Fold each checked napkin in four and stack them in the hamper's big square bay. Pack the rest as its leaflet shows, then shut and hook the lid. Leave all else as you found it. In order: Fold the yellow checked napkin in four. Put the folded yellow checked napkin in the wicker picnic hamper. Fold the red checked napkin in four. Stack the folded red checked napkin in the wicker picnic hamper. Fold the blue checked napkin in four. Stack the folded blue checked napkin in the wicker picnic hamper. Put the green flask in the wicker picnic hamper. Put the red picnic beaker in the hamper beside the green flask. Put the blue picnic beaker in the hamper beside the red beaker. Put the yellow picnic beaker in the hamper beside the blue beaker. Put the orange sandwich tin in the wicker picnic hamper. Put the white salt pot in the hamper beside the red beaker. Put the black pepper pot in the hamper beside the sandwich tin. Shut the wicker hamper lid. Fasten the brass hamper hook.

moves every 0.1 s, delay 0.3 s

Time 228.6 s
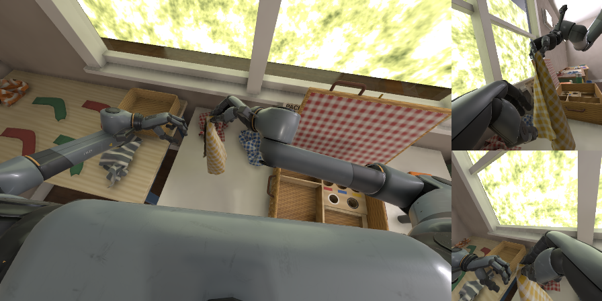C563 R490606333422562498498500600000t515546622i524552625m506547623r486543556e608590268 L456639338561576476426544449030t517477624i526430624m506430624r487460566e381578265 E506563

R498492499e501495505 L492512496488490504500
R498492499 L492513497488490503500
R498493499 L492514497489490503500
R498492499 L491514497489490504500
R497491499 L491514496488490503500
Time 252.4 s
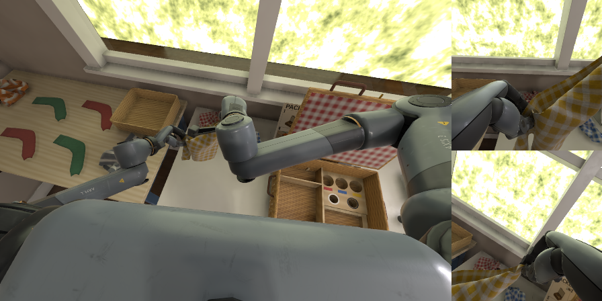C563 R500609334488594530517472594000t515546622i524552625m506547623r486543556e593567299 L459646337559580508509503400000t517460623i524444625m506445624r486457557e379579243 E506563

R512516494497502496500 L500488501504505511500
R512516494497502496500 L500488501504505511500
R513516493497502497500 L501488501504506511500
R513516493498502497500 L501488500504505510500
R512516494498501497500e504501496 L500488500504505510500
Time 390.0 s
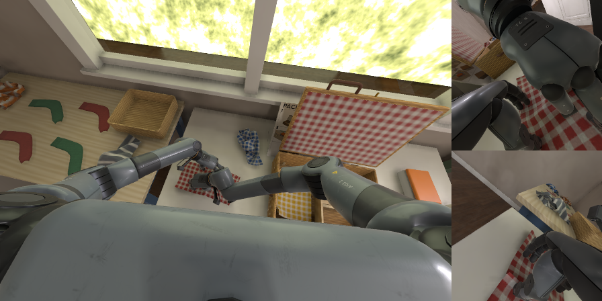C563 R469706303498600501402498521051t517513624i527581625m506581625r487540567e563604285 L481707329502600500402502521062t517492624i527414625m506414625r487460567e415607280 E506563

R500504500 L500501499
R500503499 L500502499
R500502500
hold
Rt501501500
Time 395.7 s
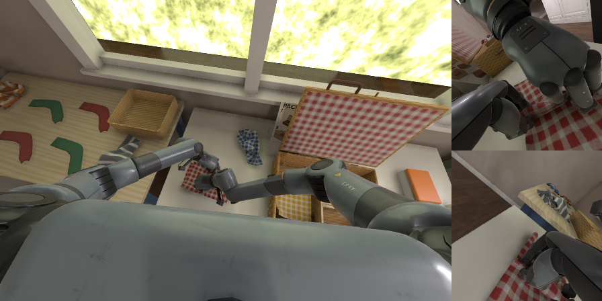C563 R473707303498600501402498521002t517539623i525559625m506557624r486543556e565604284 L481707329498600501402498521000t517460622i524442624m506444624r486457557e415607281 E506563

Rt503523489i499486495m500488494r500500501 Lt503478490i499512496m500510495r500500501
Rt504530485i499482493m500485492r500500499 Lt504471485i499516493m500514493r500499498
Rr500501498
Rr500501498 Lr500500497
Rr500501498 Lt505472485r500499497
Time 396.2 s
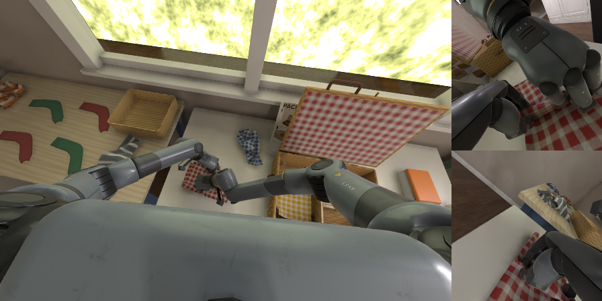C563 R473707303498600501402498521000t517540622i524558624m506556624r487542560e565604284 L481707329498600501402498521000t517459622i524443624m506445623r487459562e415607280 E506563

hold
Rr500500499 Lt504471485
Lr500500499
hold
hold
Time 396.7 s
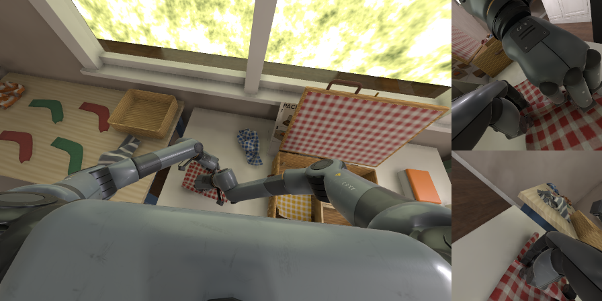C563 R473707303498600501402498521000t517540622i524558625m506556624r486543557e565604284 L481707329498600501402498521000t517458622i524443624m506446623r486457557e415607281 E506563

R500500500 L500500500
R500498500500501499500 L500498500499501500500
R500496500 L500496500499501499500i499517493
R500494500500501499500 L500494501500501499500
R500492500 L500492500500502499500
R500490499499501500500 L500491500
R500489500 L500489500
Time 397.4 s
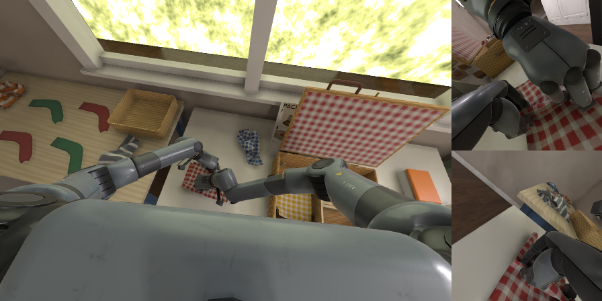C563 R473706302499600500402499522000t517540622i524558625m506556624r486543557e566604284 L481706329499600500402499522000t517458622i524443624m506446623r486457556e414606280 E506563

R499488500 L500487500
R500485500 L500484500
R500482500 L499482500
R500479499 L500480500
R500478500 L500478500
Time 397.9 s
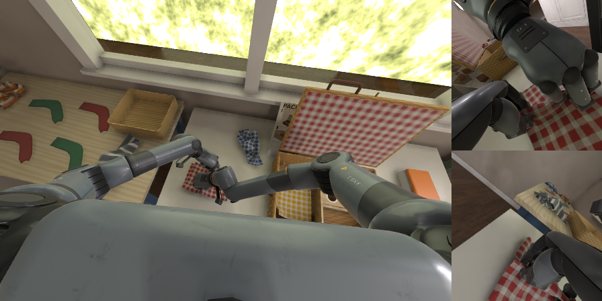C563 R473700302500600500403500523000t517540622i524558625m506556624r486543557e568601287 L481700329500600500403500523000t517458622i524443624m506446623r486457556e411605280 E506563

R499477500 L500477499
R500476499e505484513 L500477499
R500477500 L500477500
R500478500 L500478501
R500479500500498499500 L500479501500499500500
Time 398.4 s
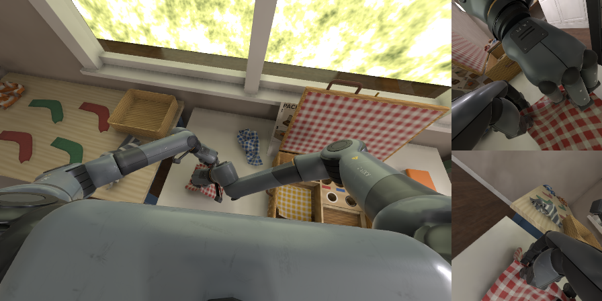C563 R473688302499600500403500523000t517540622i524558625m506556624r486543557e573594292 L480688329500600500403500523000t517458622i524443624m506446623r486457556e405601279 E506563

R501479499500497499500 L500479500500497500500
R501479499500496500500 L499479500500496500500
R502479499500496500500 L498479501500495500500
R502479499500495500500 L497480500500495500500
R502481499500495500500 L498481500500496500500
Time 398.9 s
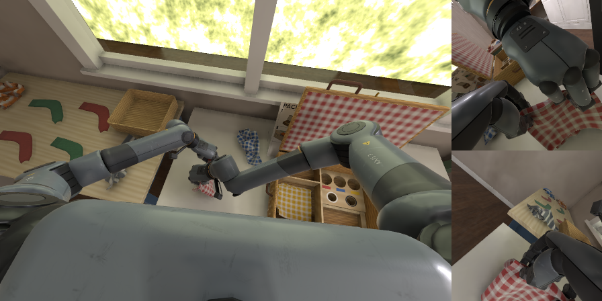C563 R473676302500600500402500520000t517540622i524558625m506556624r486543557e575585298 L480676329500600500402500520000t517458622i524443624m506446623r486457556e399596278 E506563

R502488500 L499487501
R501496500
R500499500
L500500500
hold
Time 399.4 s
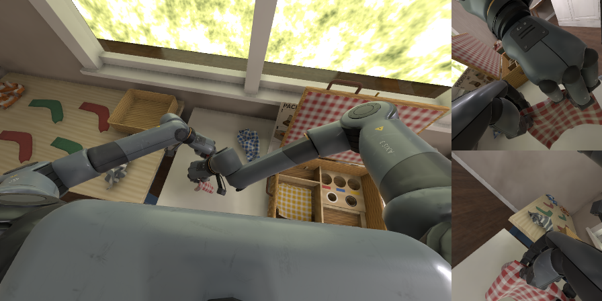C563 R474667302500600500401500513000t517540622i524558625m506556624r486543557e577575303 L479667329500600500401500514000t517458622i524443624m506446623r486457556e395593277 E506563

hold
hold
hold
hold
hold
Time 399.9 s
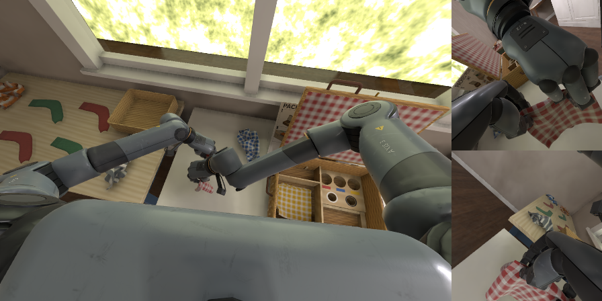C563 R474667302500600500401500513000t517540622i524558625m506556624r486543557e577575303 L479667329500600500401500514000t517458622i524443624m506446623r486457556e395593277 E506563

hold
hold
hold
L500500500
hold
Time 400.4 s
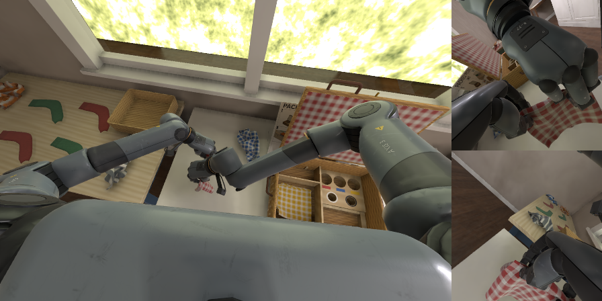C563 R474667302500600500401500513000t517540622i524558625m506556624r486543557e577575303 L479667329500600500401500514000t517458622i524443624m506446623r486457556e395592277 E506563

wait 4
R503496500500495500500 L498496500500495500500
R506492501500490500500 L497492500500490500500
R507490501500489500500 L496490500500488500500
R507490501500489500500 L496491500500488500500
R507490502500489500500 L496491500500489500500
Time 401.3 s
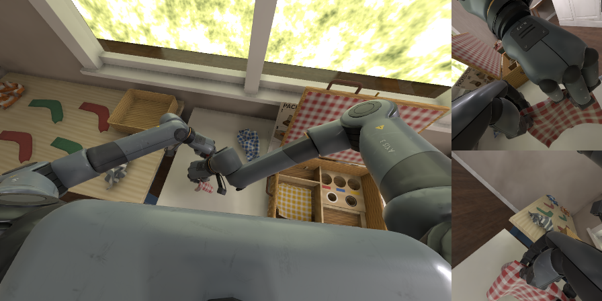C563 R475666302500600500401500510000t517540622i524558625m506556624r486543557e576573304 L479666329500600500401500511000t517458622i524443624m506446623r486457556e394592276 E506563

R507490502499489500500 L497490500500489500500m500513494
R507490501499488500500 L497490500500489500500
R507490501500488500500 L496491500500489500500
R506490501500489499500 L496491500500489500500t505471485
R506490501500489499500 L496490500500488500500
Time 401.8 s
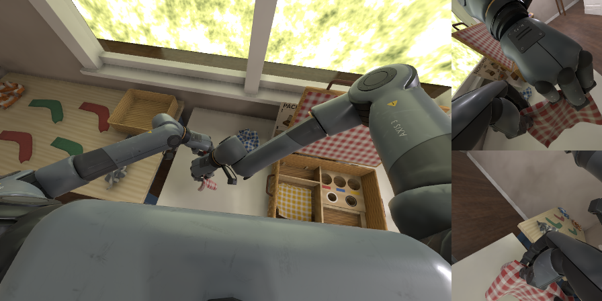C563 R479661303500600500401500489000t518540622i524558625m506555624r486543557e573558310 L477661330500600500401500489000t517458622i524443624m506446623r486457556e390591270 E506563

R507490501500488500500t504530484 L496490500500488500500m500513493
R507491501500489500500 L496492500500490500500
R504495500 L498495500500494500500
Rt504530485
R501500500
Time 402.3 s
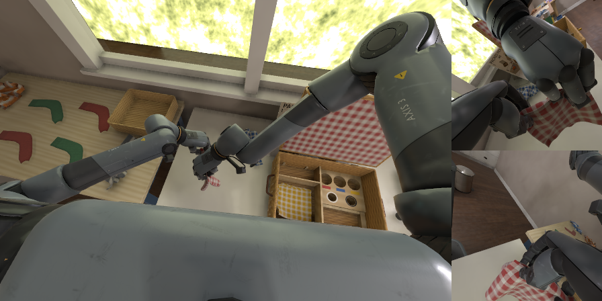C563 R483656303500600500406500467000t518540622i524558625m506555624r486543557e564541313 L475656330500600500406500467000t517458622i524443624m506447623r486457556e388590264 E506563

Ri498481492m500485492
hold
hold
hold
R500500500500499500500
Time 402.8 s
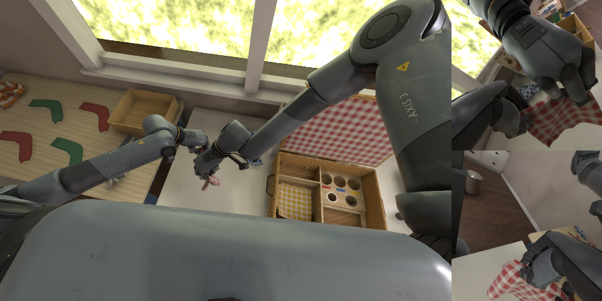C563 R484654304500600500407500462000t518541622i525558625m506555624r486543557e562538313 L474655330500600500408500462000t517458622i524443624m506447623r486457556e387590262 E506563

hold
hold
B500500494
B500500482
B500500467
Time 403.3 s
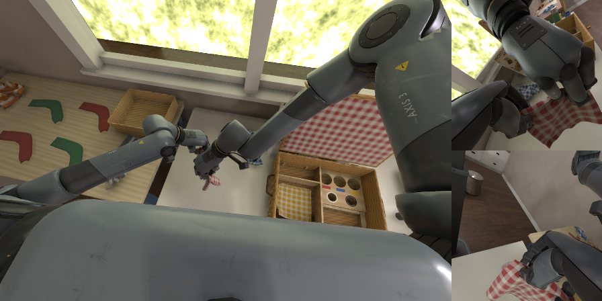C563 R484655304500600500408500462000t518541622i524558625m506555624r486543557e561538313 L474655330500600500407500462000t517458622i524443624m506447623r486457556e387590262 E506563

L502500501 B500500454
L503500501 B500500444
R502500500 B500500436
R502499499500501500500 B500500431
R501499499 B500500427
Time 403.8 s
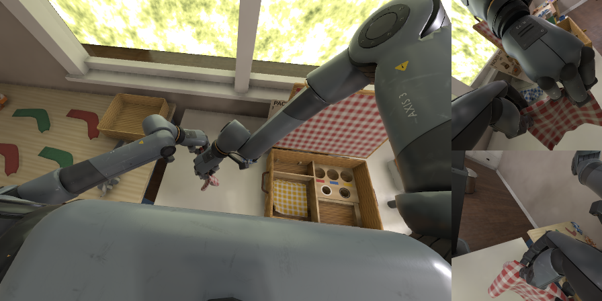C563 R484655304500600500408500462000t518541622i524558625m506556624r486543557e562537313 L475655330501600500407500462000t517458622i524443624m506447623r486457556e388590262 E506563

B500500425
B500500427
B500500431
B500500438
B500500447
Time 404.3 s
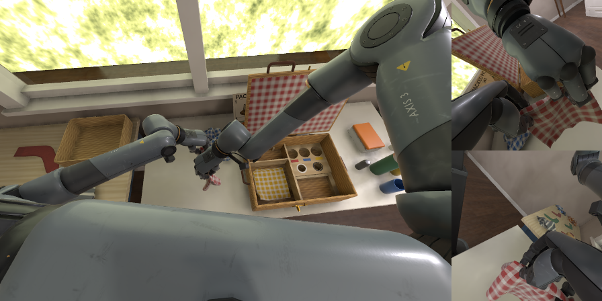C563 R484654304500600500407500463000t517540622i524558625m506556624r486543557e562538313 L475655330500600500407500462000t517458622i524443624m506447623r486457556e388591262 E506563

R499500499 B500500459
B500500471
B500500484
R498500500 L498500500
hold
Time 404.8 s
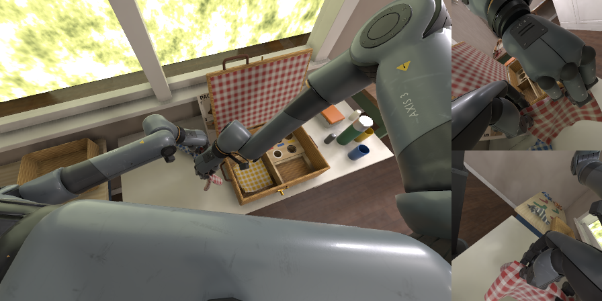C563 R484654304500600500407500463000t517540622i524558625m506556624r486543557e561538313 L474655330500600500407500462000t517458622i524443624m506447623r486457556e387591262 E506563

hold
hold
hold
hold
hold
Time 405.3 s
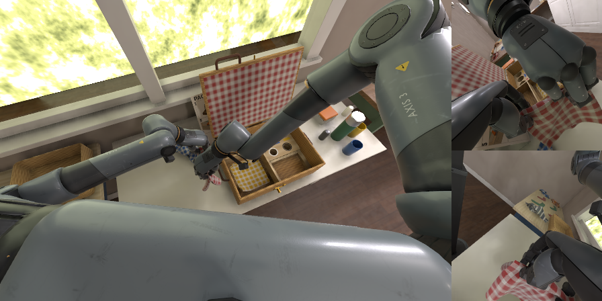C563 R484654304500600500407500463000t517540622i524558625m506556624r486543557e562538313 L474655330500600500407500462000t517458622i524443624m506447623r486457556e388590262 E506563

hold
hold
hold
hold
hold
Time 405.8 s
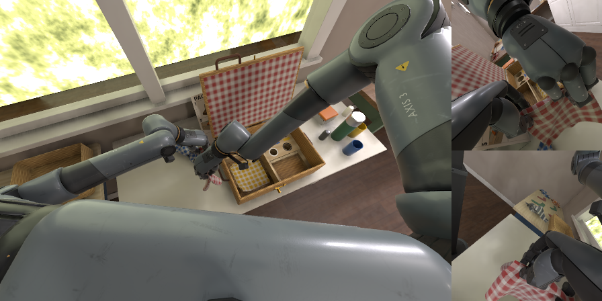C563 R484654304500600500407500463000t517540622i524558625m506556624r486543557e561538313 L474655330500600500407500462000t517458622i524443624m506447623r486457556e387590262 E506563

hold
hold
hold
hold
hold
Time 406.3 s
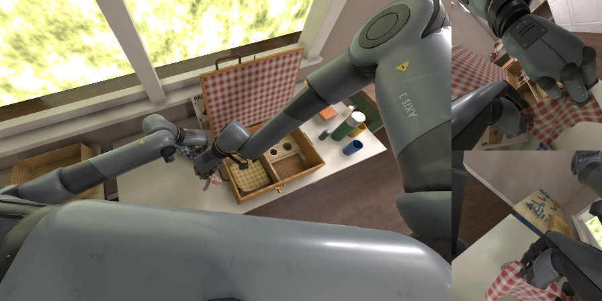C563 R484654304500600500407500463000t517540622i524558625m506556624r486543557e561538313 L474655330500600500407500462000t517458622i524443624m506447623r486457556e387590262 E506563

hold
hold
hold
hold
hold
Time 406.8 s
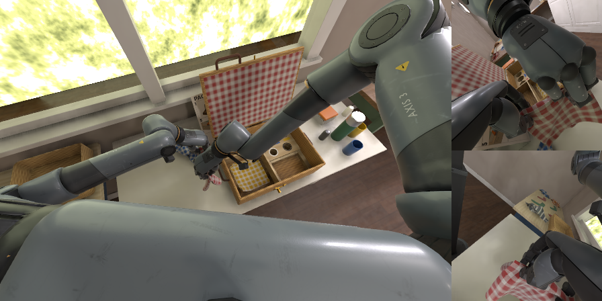C563 R484654304500600500407500463000t517540622i524558625m506556624r486543557e561538313 L474655330500600500407500462000t517458622i524443624m506447623r486457556e387590262 E506563

hold
R509500498 L510500499
R519500497 L519500497
R524500497 L523499497
R524500498 L524499498
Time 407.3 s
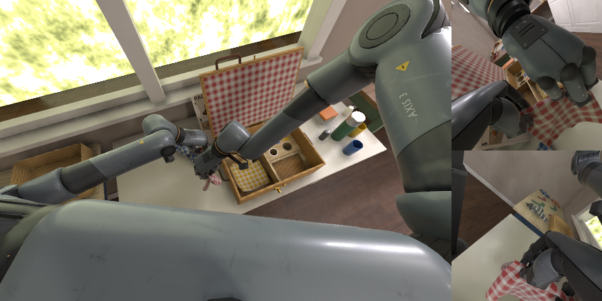C563 R484654304500600500407500463000t517540622i524558625m506556624r486543557e561538313 L474655330500600500407500462000t517458622i524443624m506447623r486457556e387590262 E506563

R523500499 L523500499
R522500499 L522500500
R522500500 L522500501
R523501500 L522500501
R524503501 L524502501
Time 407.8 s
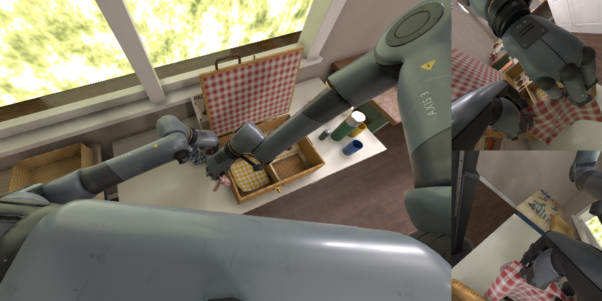C563 R495654303500600500407500463000t517540622i524558625m506556624r486543557e571537311 L486655329500600500407500462000t517458622i524443624m506447623r486457556e393597265 E506563

R526507502 L525506502
R526511503 L525511503
R525514504 L525514504
R522516504 L523516504
R520516504 L520516504
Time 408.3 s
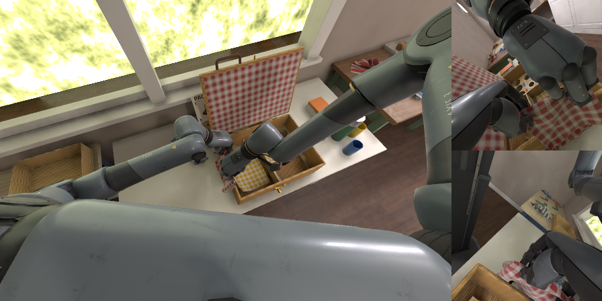C563 R508656303500600500407500463000t517540622i524558625m506556624r486543557e580535308 L499656329500600500407500462000t517458622i524443624m506447623r486457556e403604270 E506563

R518516504 L516515504
R515515504 L514515504500500501500
R513515504499500501500 L512516504500500502500
R511515504 L512515504
R510516503 L511516503500500501500
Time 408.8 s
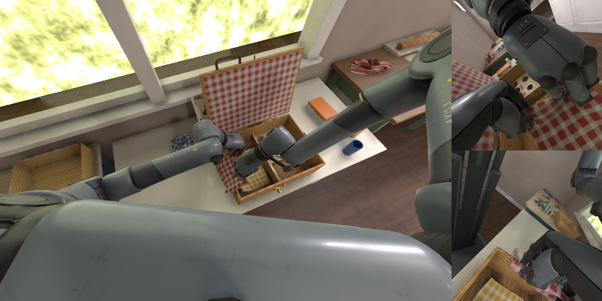C563 R520664305500600500407500463000t517540622i524558625m506556624r486543557e586540306 L511664332500600499407500462000t517458622i524443624m506447623r486457556e414609274 E506563

R510516503500500501500 L510516503499500502500
R510516503 L509515503
R510515503 L509514503500500501500
R509514503 L508515504500500501500
R508514503500500501500 L508514504500500501500
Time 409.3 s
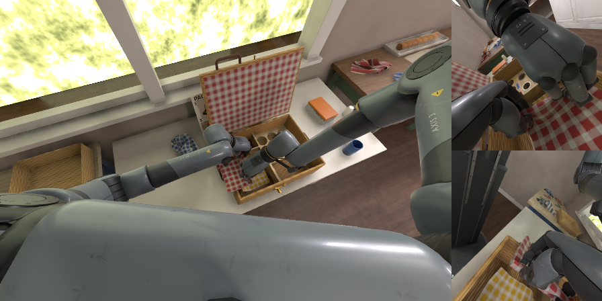C563 R526673307498600499407498462000t517540622i524558625m506556624r486543557e587548306 L517673334496600498407496462000t517458622i524443624m506447623r486457556e423612277 E506563

R508514503 L508514503500500501500
R508514503 L507514503500500501500
R507513503e502514497 L508513503499500501500
R507513503e506516494 L507513503499500501500
R507513502499500501500e506516493 L507512503500500501500
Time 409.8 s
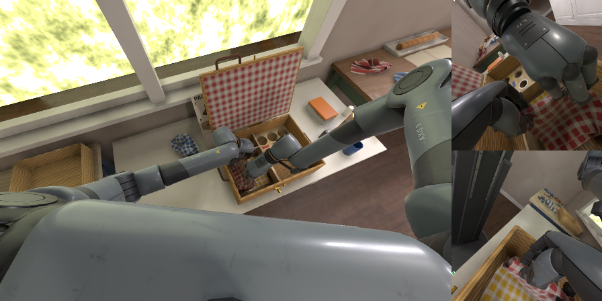C563 R530681309497600499407496462000t517540622i524558625m506556624r486543557e588555305 L521681335495600498408494462000t517458622i524443624m506447623r486457556e430613279 E506563

R507512502e504515494 L507512503500500501500
R507511503e504513494 L507511503500500502500
R507510503 L507510503
R508509503 L507509503
R507509502500500501500 L507509502500500500500
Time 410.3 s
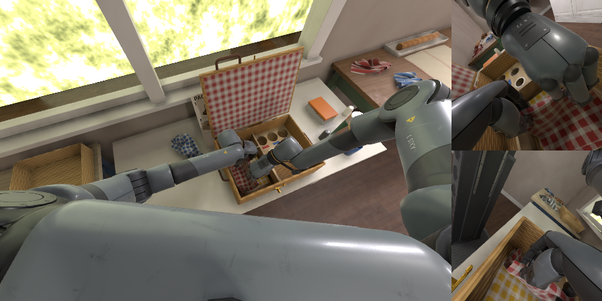C563 R535689311496600498408495462000t517540622i524558625m506556624r486543557e590563302 L526689337492600497408491462000t517458622i524443624m506447623r486457556e437613281 E506563

R507508502e504511494 L507508503500500501500
R507508502e505511493 L507508503
R508507503e503510495 L507507502
R508507503500500501500e502509495 L507507503499500501500
R507506503e502509495 L507506503
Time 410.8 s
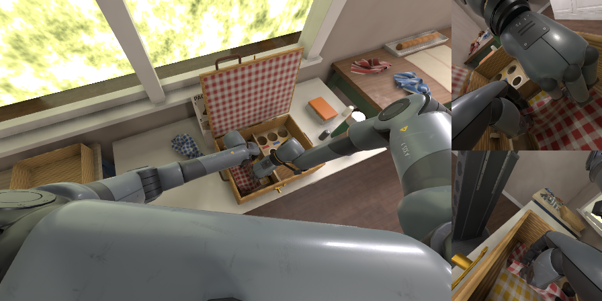C563 R539694312495600498408494462000t517540622i524558625m506556624r486543557e591568300 L530694339490599496408489463000t517458622i524443624m506447623r486457556e444613283 E506563

R506505502e502508496 L506505502
R504503501 L504503501
hold
hold
hold
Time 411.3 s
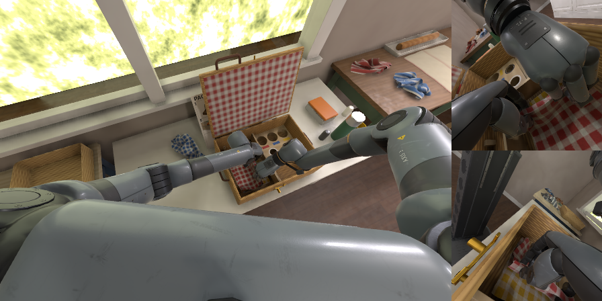C563 R542698314494600498408493462000t517540622i524558625m506556624r486543557e592573297 L533698340489599495408488463000t517458622i524443624m506447623r486457556e451612285 E506563

hold
hold
hold
R502500501 L501500501
L502501501
R502501501t503521491i499487495m500490495r500499502e502504497 L502501501t503480491i499512495m500508496r500501502
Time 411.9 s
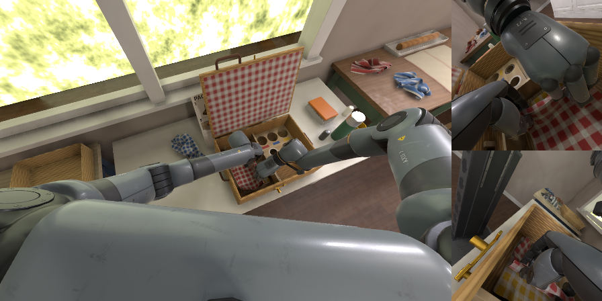C563 R543698314494600498408494462000t517540622i524558625m506556624r486543557e592573297 L534698340489599495408488463000t517458622i524443624m506447623r486457556e451611285 E506563

R501500500t501504498i500497498m500500499r500499505 Lt501498498i500502498m500498499r500501505
Rt500491501i500505500m500507501r500498509 Lt500510501i501495500m500491501r500503507
Rt499489501i501506500m500508501r500498507 Lt500513502i501494501m500490502r500502507
Rt499489501i501506500m500507501r500499505 Lt500514502i501493501m500492502r500501505
Rt500495501i500502500m500503500 Lt500506501i500497501m500497501r500500503
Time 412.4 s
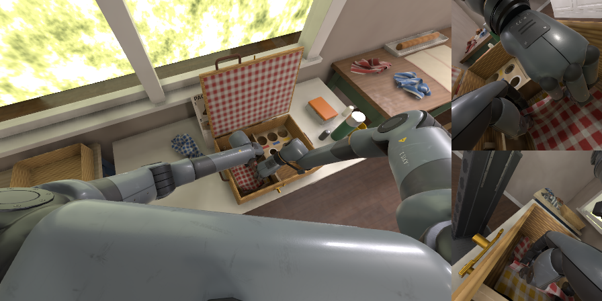C563 R544698314494600498408494462002t517540622i525559625m506557624r487542560e593574296 L534698340489599495408488463000t517458622i524442624m506445623r487458560e453611285 E506563

Rt500499500 Lt500501500
Rm500499500 Li500501500r500500501
Rt500501500
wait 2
L500499500
R501499501 L502499501500500499500
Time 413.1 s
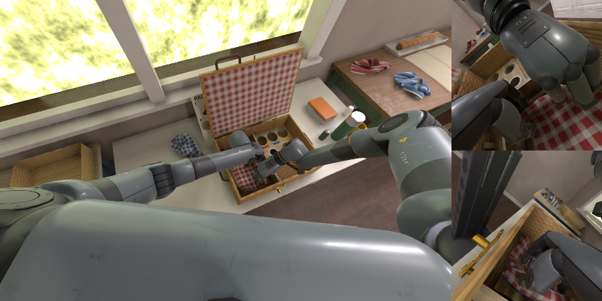C563 R544698314494600498408494462017t517530624i525564625m506563625r487540567e593574296 L534698341489599495408488463017t517470623i525437625m506436625r487460567e453611285 E506563

R503498501500500499500 L503498501501500498500
R506496502501500497500e505496499 L505496502501500498500
R507494503501500497500t500499500i500501500m500501500e507495498 L506494503501500498500t500501500i500499500m500499500
R508491504501500498500e508493497 L509490504501500497500
R510487505501500498500e510490497 L510486505501500497500
R509482505e513487495 L509482506502500497500
